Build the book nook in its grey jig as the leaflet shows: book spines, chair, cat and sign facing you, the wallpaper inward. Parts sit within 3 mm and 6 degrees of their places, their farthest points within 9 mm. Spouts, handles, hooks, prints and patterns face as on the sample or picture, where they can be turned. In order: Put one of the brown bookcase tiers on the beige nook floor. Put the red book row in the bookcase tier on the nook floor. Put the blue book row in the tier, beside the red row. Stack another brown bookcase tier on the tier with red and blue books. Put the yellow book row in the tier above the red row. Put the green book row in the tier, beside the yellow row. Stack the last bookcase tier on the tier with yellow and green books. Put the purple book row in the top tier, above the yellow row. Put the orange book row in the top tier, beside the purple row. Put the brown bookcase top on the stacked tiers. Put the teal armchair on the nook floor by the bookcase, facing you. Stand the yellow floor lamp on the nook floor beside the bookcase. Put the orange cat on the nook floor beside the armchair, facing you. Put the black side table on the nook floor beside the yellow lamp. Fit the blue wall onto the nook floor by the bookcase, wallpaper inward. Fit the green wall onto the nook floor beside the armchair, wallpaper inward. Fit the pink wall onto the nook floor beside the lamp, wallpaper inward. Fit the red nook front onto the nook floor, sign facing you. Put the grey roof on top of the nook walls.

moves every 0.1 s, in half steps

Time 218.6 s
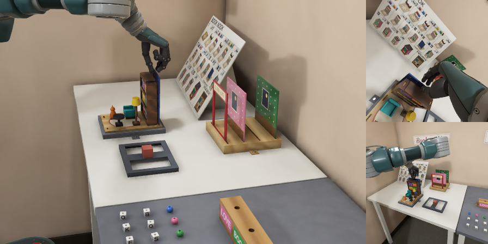C524 R483620624500600497594501535010t515535625i525561626m507559625r490541564l478540557e461551535

Rt500494499l501499502
Rt500498500i499500500l500500501
Rm499501500r500499501l500500501
R498496500l500500501
R500484500
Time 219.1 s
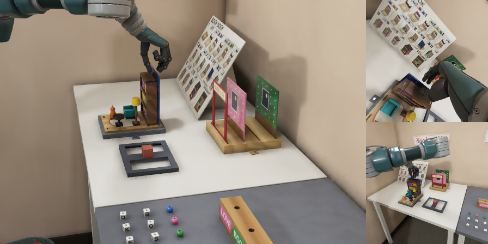C524 R483620624500600497594501535016t515531625i524562626m506562625r490540565l478540559e461550535

R502470500
R520470494
R542478487500502500500e491492486
R568480480e489490483
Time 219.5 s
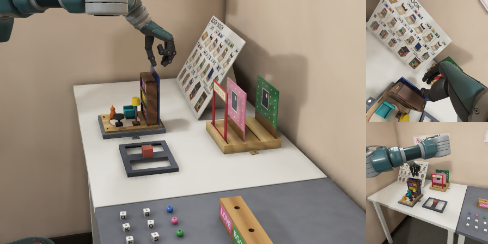C524 R486614623500600497594501535016t515531625i524562626m506562625r490540566l478539559e459549533

R587480476500504498500t500499500i500501500m500501501
R598482472500504498500
R603488471502504500500m500501500
R604494472502504500500
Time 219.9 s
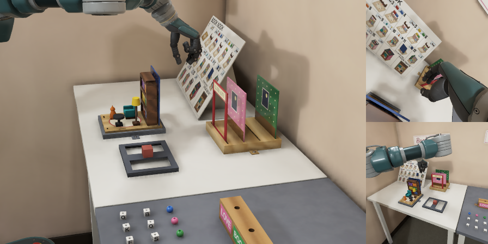C524 R509611616500600498595501532018t515530625i524563626m506563626r490540566l478539559e458548531

R604498474500504498500
R604502474500506498500e513496525
R604506474
R604504474500504498500
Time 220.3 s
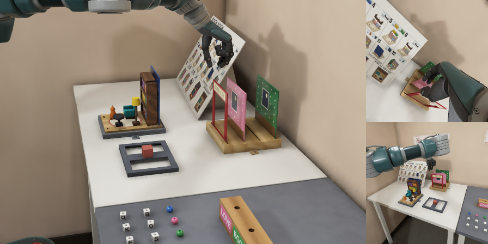C524 R529611611499600499596501529018t515530625i524563626m506563625r490540566l478539559e461548536

R604506474500504498500
R604506474501506496500
R602506473
R593506475500502498500
